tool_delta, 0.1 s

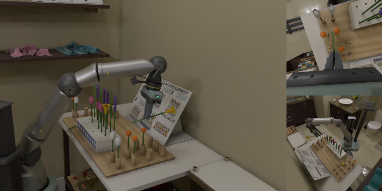R 36 457 1128, -15 99 -6, -35 0 93, 3. Camera 670, 1 31 95, 100 -4 0

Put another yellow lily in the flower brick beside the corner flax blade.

R533505460500488500497
